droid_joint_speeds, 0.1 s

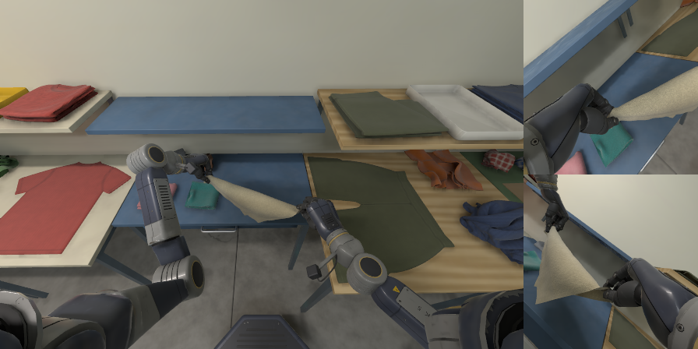R joints 107 46 -140 120 -59 -16 89, 435 -129 1020, 65 26 -71, 66 27 71, 0, tips 16 42 125, 22 56 127, 2 50 125, -12 47 122, -28 49 110. L joints -5 33 22 89 20 -91 -31, 564 190 1020, 2 -19 -98, -92 37 -9, 0, tips 15 -39 125, 21 -51 126, 4 -51 126, -13 -47 122, -28 -49 109. Torso joints 687. Base. Head 0 48. Camera 111 -1 1547, 67 0 -75, 0 -100 0

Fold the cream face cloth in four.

[-0.01, 0.01, -0.05, 0.01, -0.09, -0.05, 0.08, 1.00, 0.000, 0.000, 0.000, 0.000, 0.000, 0.000, 0.000, 0.000, 0.000, 0.000, 0.000, 0.000, 0.000, 0.000, 0.000, -0.01, -0.02, 0.01, -0.01, 0.00, 0.03, -0.01, 1.00, 0.000, 0.000, 0.000, 0.000, 0.000, 0.000, 0.000, 0.000, 0.000, 0.000, 0.000, 0.000, 0.000, 0.000, 0.000, -0.094, 0.000, 0.000, 0.00, 0.00, 0.00]
